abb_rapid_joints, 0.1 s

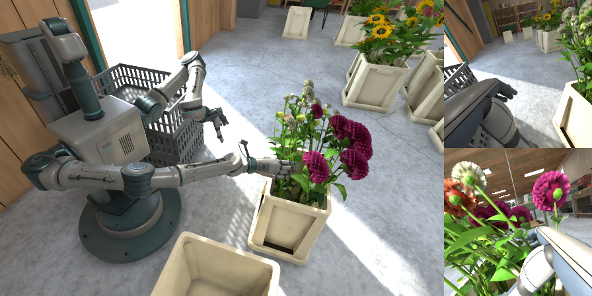R joints 91 -22 66 44 1 28 -26, 638 370 486, 24 85 -48, 94 -7 35, 93, tips 14 -12 121, 21 108 117, 5 108 121, -12 105 119, -28 112 90. L joints 169 67 32 140 17 161 -79, 374 334 554, 41 17 -90, 38 -92 0, 93, tips 15 10 122, 21 -103 119, 4 -105 123, -13 -106 119, -28 -102 98. Torso joints 263. Camera 759 -301 1146, -38 62 -68, 84 54 2
T_ROB_R: MoveAbsJ [91.4,-22.5,66.3,44.0,0.8,27.8,-25.7], vmax, fine, tool0;
T_ROB_R: g_MoveTo 93.1;
T_ROB_R: Set_thumb [14.4,-12.5,120.6];
T_ROB_R: Set_index [21.0,108.4,116.5];
T_ROB_R: Set_middle [4.6,107.8,121.4];
T_ROB_R: Set_ring [-12.3,104.9,118.6];
T_ROB_R: Set_little [-28.4,112.3,90.2];
T_ROB_L: MoveAbsJ [169.2,66.8,31.6,139.9,16.8,161.1,-79.5], vmax, fine, tool0;
T_ROB_L: g_MoveTo 93.1;
T_ROB_L: Set_thumb [15.0,9.8,122.0];
T_ROB_L: Set_index [21.3,-103.4,119.0];
T_ROB_L: Set_middle [3.9,-105.0,122.9];
T_ROB_L: Set_ring [-12.6,-105.6,119.4];
T_ROB_L: Set_little [-28.3,-101.6,98.4];
Set_torso [262.7];

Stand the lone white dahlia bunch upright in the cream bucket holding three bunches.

T_ROB_R: Set_thumb [14.4,-13.3,120.5];
T_ROB_R: Set_index [21.0,107.2,117.4];
T_ROB_R: Set_middle [3.8,108.5,120.9];
T_ROB_R: Set_ring [-12.3,108.3,117.8];
T_ROB_R: Set_little [-28.4,105.3,95.2];
T_ROB_L: Set_middle [3.9,-104.9,122.9];
